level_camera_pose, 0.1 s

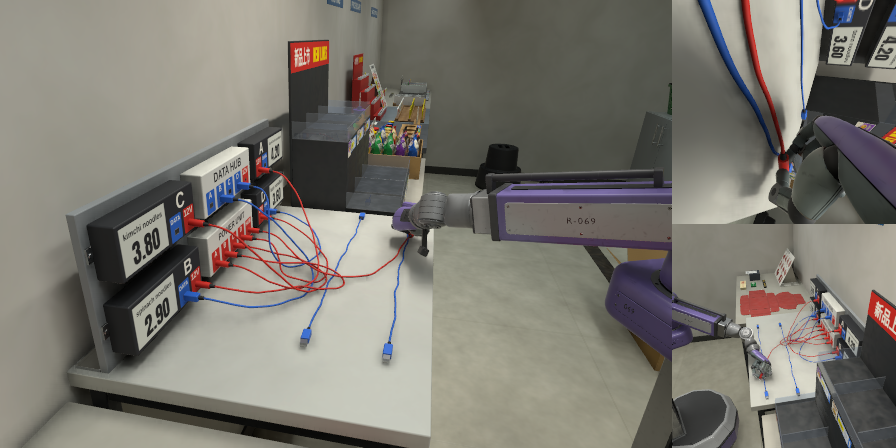R 221 490 1109, 47 61 64, -82 3 57, 0, tips 18 36 104, 19 58 104, 7 32 71, -8 28 65, -17 31 57. Base. Camera 1354, 1 39 92, 100 -2 0
R555622527547561564418503557000t500500500i500500500m500500500r500500500l500500500 B500500500

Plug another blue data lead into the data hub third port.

R547619531542561567414503551000t500504498i501496498m500501499r500501498l501500500
